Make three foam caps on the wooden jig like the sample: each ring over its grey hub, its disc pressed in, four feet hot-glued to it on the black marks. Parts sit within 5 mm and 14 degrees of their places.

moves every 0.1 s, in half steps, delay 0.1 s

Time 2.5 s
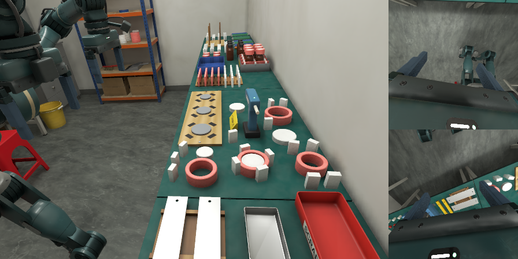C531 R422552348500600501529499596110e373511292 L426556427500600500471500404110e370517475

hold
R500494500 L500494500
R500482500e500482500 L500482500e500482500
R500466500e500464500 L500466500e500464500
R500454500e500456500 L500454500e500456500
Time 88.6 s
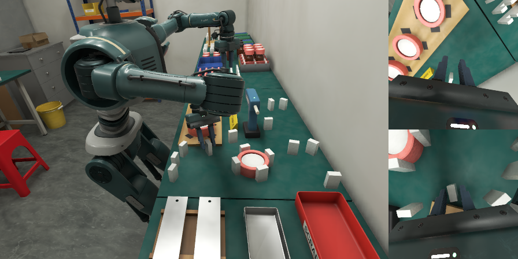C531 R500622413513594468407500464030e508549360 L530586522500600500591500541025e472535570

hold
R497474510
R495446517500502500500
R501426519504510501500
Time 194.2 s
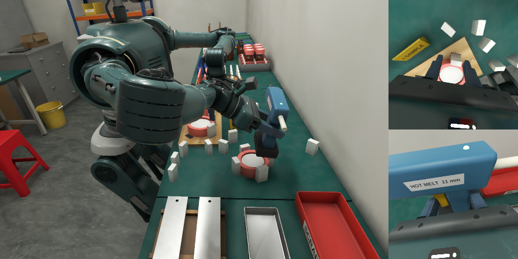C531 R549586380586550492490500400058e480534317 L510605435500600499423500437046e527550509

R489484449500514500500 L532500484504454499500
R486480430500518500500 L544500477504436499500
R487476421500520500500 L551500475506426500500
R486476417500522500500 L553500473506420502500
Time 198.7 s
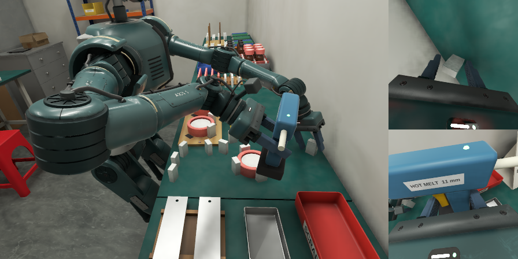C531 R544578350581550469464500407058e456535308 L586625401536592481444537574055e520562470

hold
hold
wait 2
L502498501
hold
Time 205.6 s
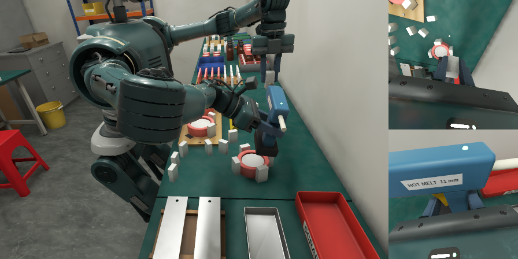C531 R549586380586550491490500401052e480534317 L549566415499600492600500490025e527531488

hold
R500498500502498501508
R500498500
R498498499501500498508
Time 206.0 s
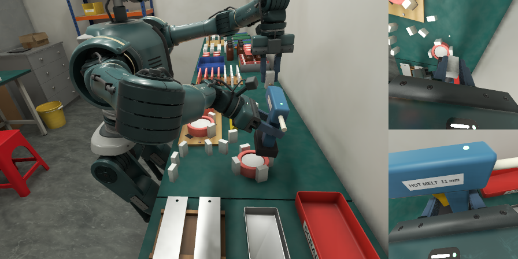C531 R549586380586550492491500400055e479534317 L549566415499600492600500490025e527531488

hold
R500498500500500500508
hold
R500498500500500500508
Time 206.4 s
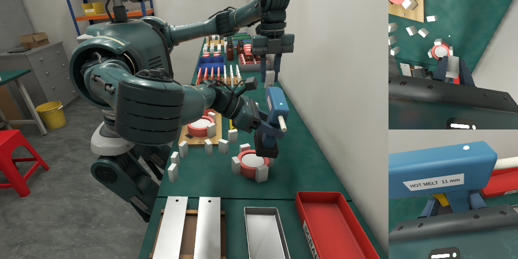C531 R549586380586550492491500400057e479534317 L549566415499600492600500490025e527531488

hold
R498498501500500500508
L501500504
L500502529500504500500
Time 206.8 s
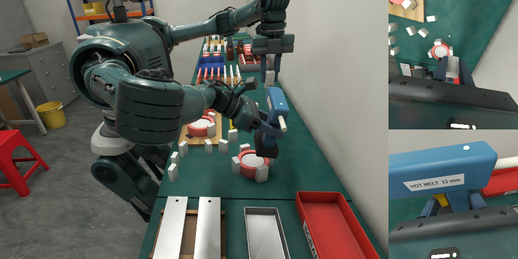C531 R549586380586550492491500400058e479534317 L549566415499600492600500490025e527531489

L497506555500512500500
L483520568498534499500
L466534569498560499500e498520587
R500498500 L456540567498572499500e494518579
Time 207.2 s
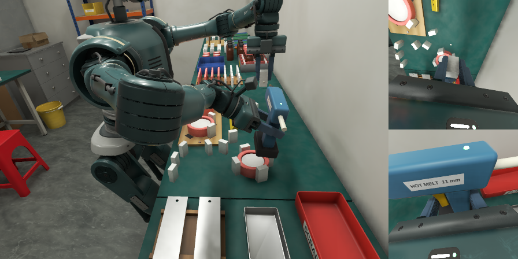C531 R549586380586550492491500400058e479534317 L545571429497600491594499465025e528535504

L454542562498574501500e492524566
L455546558499576502500
L455544558499576502500
L454542560499576502500
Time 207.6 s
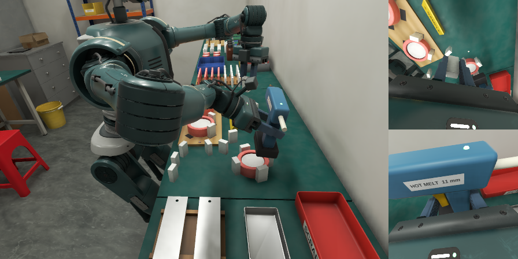C531 R549586380586550492491500400058e479534317 L535580442491599493559500419025e525542518

L454542560499576502500
L456542560499576502500
L456544560501576502500
L456544560501576502500
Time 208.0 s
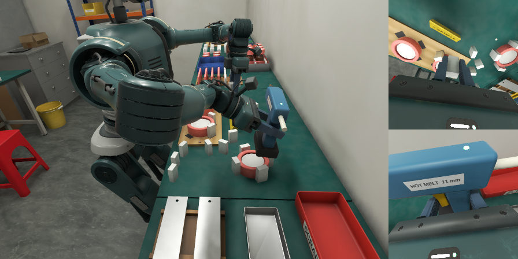C531 R549586380586550492491500400058e479534317 L525590456487599499504500400025e521548530

L456544560501576502500
L456544560503576503500
L459544559503574503500
L462552556502570501500
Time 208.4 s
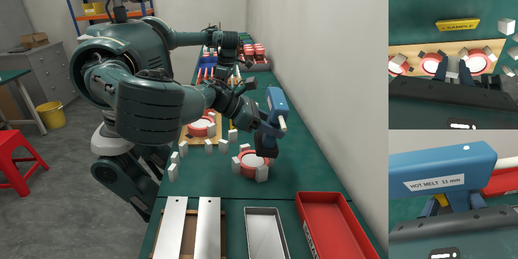C531 R549586380586550492491500400058e479534317 L515600469486599508448500414025e515553540

L465562550502562501500e470514539
L478570533502542501500e477522523
L492570514502520501500e487528509
L496554505
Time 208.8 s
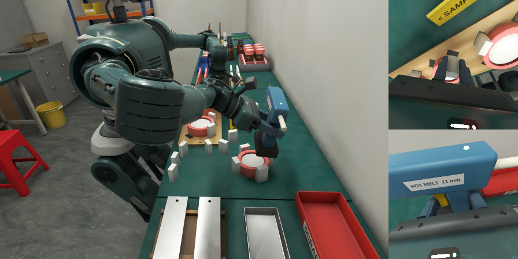C531 R549586380586550492491500400058e479534317 L510615477489599513423500436025e509558545

L499536502
L500528500500500500500
L500524500
L500514500
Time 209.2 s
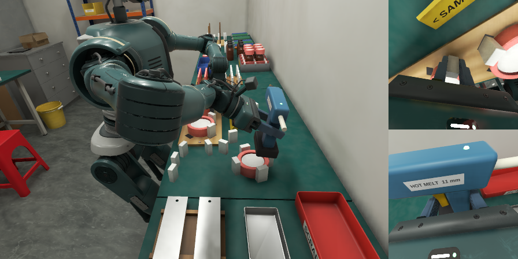C531 R549586380586550492491500400058e479534317 L510622477489599513423500437025e509561545

hold
hold
hold
L498498501
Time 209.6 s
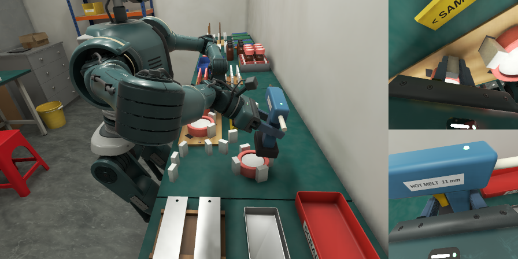C531 R549586380586550492491500400058e479534317 L510622477489599513423500437025e509561545

L494498507
L489498509
L489500509
L494500507
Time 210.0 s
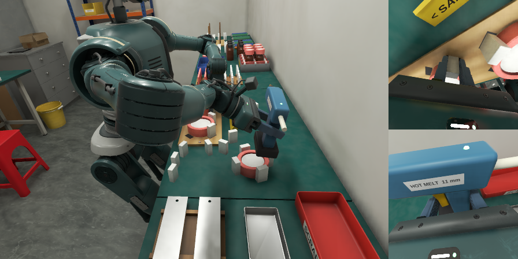C531 R549586380586550492491500400058e479534317 L508622479489599513423500436025e507561547

L497500503
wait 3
L499500502
hold
hold
L499500502500500500521
hold
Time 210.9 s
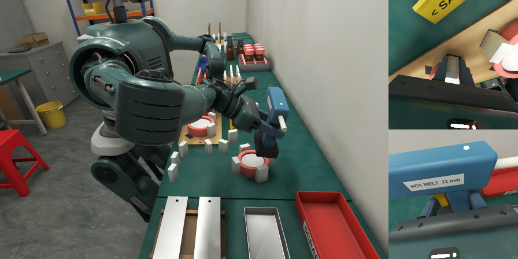C531 R549586380586550492491500400058e479534317 L508622479489599513423500436026e507561547

hold
hold
hold
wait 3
L501480496
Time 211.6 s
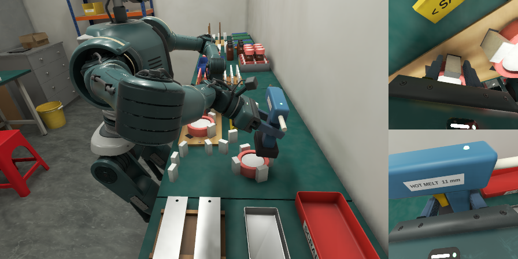C531 R549586380586550492491500400058e479534317 L508622479489599513423500436046e507561547

L504458495
L504442493
L507436491
L505446491
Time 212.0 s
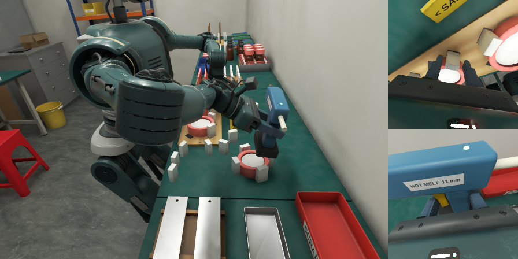C531 R549586380586550492491500400058e479534317 L509612478489599513423500436046e509556546

L502462494
L501480498
L500494500
hold
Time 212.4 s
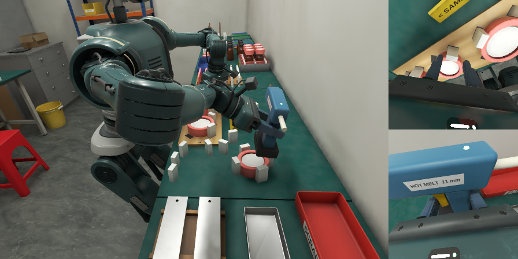C531 R549586380586550492491500400058e479534317 L509605477489599513423500436046e510554545

hold
B496500500
L500500500 B484500500
B468500500
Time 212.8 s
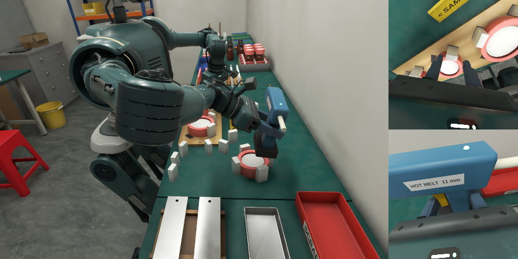C531 R547587380586550492490500400058e477534317 L507605477489599513423500436046e507554545

B456500500
B451500500
L500500500500502500500 B455500501
B467500501
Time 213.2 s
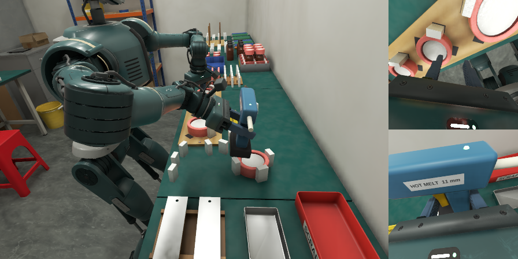C531 R526586383586550492491500400058e457534319 L486605479489599513422500437046e487554547

B483500500
hold
hold
hold
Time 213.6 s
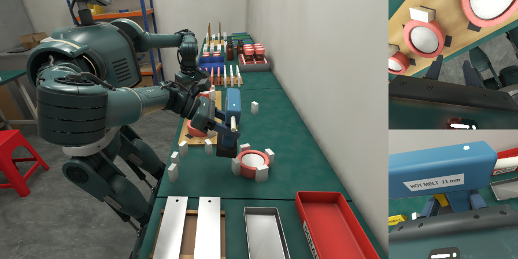C531 R522586383586550492491500400058e452534320 L482605480489599513422500437046e483554548

hold
hold
hold
R494490471500508500500 L495500467498494499500
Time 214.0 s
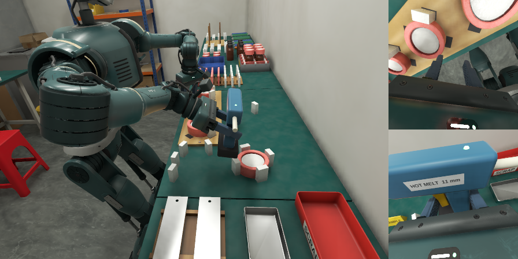C531 R522586383586550492491500400058e453534320 L483605480489599513422500437046e483554548

R485482442500516500500 L490498433497486497500
R479478419500522500500 L488498403497480497500
R477474411500524500500 L486498386495478496500
R478472409500524500500 L484498379495476495500
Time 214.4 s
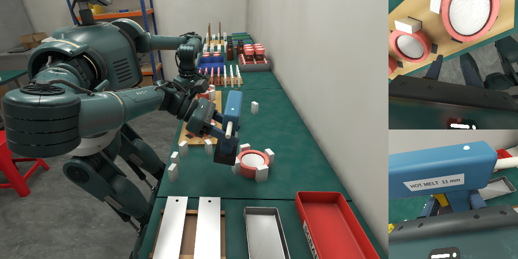C531 R518582366584550479476500403058e439535313 L480605460490599509432500427046e493557530

R475474410500526500500 L483498377495476495500
R475474410500526500500 L483498377493476494500
R477474412500524500500 L484498379493474494500
R481478426500520500500 L487498378495474495500
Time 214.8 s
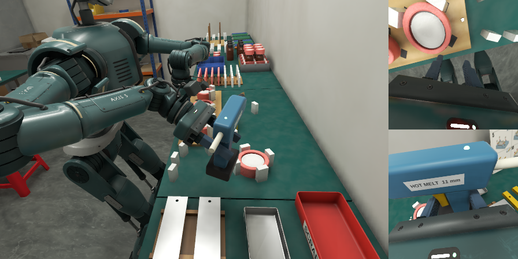C531 R513576346578550463458500409058e423538309 L476604433494600504447500415046e499559502

R484484446500516500500 L487498378495476495500
R492490471 L485500382496476493500
R498494491 L488500389496478493500
R500496500 L490498410497482495500
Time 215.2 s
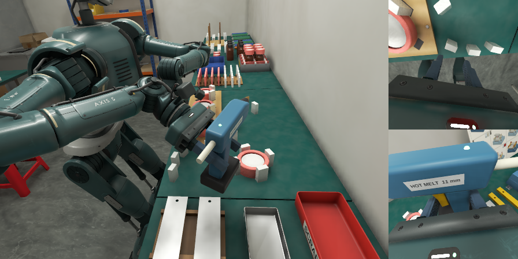C531 R511574338575550458451500413058e417540308 L473604406498600501463501407046e496557477

L493498436497486497500
L497500466
L501500490
hold
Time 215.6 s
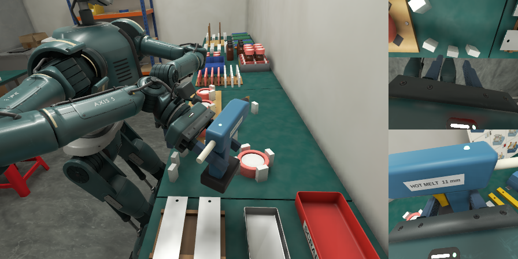C531 R511574339575550458451500413058e417540308 L472604397499600500469500405046e493556469

hold
L502528501500498500500
L504558501
L503572503
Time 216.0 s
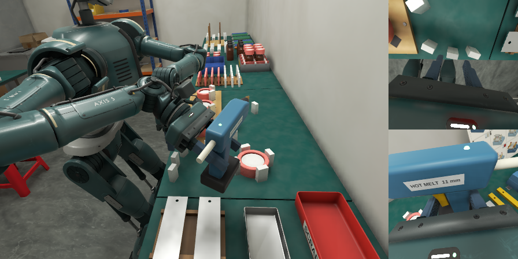C531 R511574339575550458451500413058e417540308 L473610397499600500470500405046e493559470

L501574502e491540504
L500562500
L500544500
L499522502
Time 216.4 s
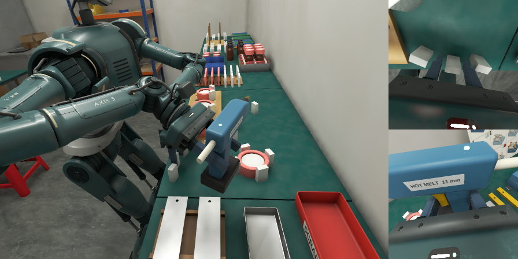C531 R511574339575550458451500413058e417540308 L473624397499600500470500405046e491566470

L499506502501498498500
L500500500
hold
L500500500500500500496
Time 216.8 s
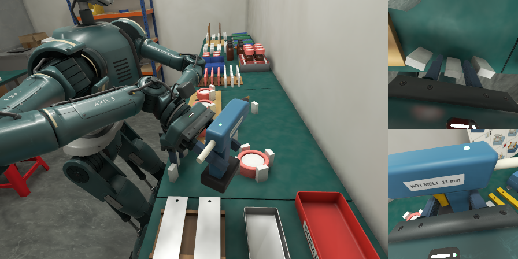C531 R511574339575550458451500413058e417540308 L473625397500600500471500404046e491566470

hold
L500498500498500499496
hold
L500500500500500500496
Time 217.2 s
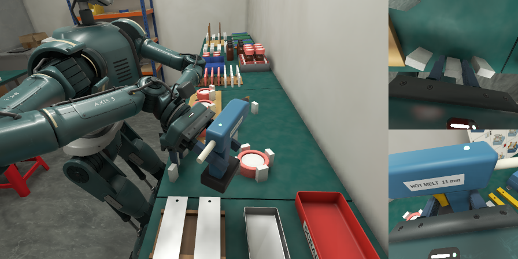C531 R511574339575550458451500413058e417540308 L473625397500600500471500404038e491566471

hold
L499500502500500500496
hold
L500500500500500500496
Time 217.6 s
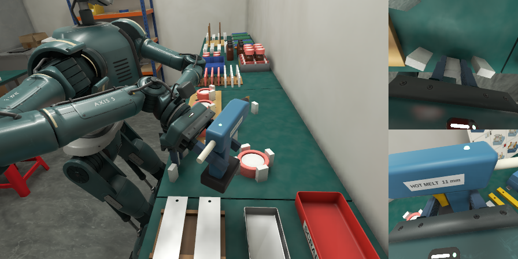C531 R511574339575550458451500413058e417540308 L473625398500600500471500404030e491566471

hold
L500500500500500500496
hold
L500500500500500500496
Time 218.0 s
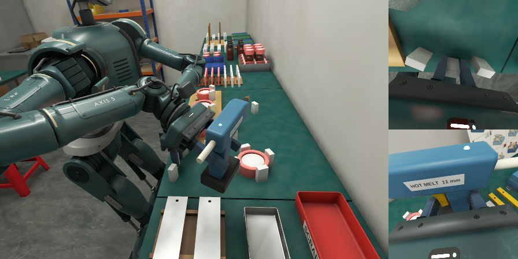C531 R511574339575550458451500413058e417540308 L473625397500600500471500404026e491566471

hold
hold
L499470502
L499436502
